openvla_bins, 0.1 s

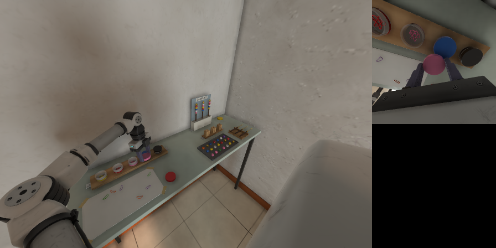R -222 172 677, 10 88 47, 33 -48 81, 52. Base. Camera 552, 0 -86 -51

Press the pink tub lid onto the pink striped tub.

111 128 127 127 129 126 98 128 128 128
